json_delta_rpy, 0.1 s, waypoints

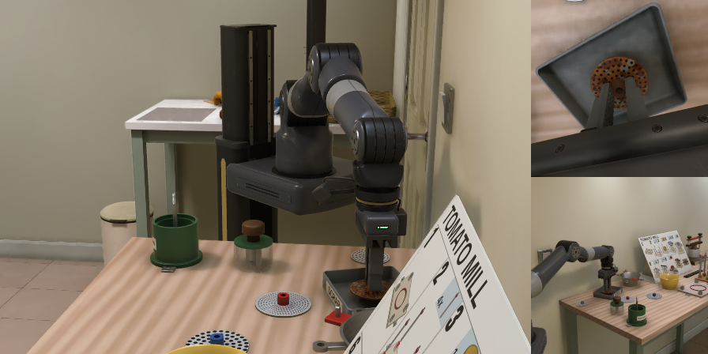R 619 -379 40, 0 0 -100, -77 63 0, 17. Camera 1267 -1151 477, -74 62 -26, 65 76 0

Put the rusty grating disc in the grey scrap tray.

{"arm": {"position": {"x": 0.3, "y": 0.1, "z": -17.1}, "rotation": {"roll": 0.0, "pitch": 0.1, "yaw": 0.0}, "grip": 0.11}}
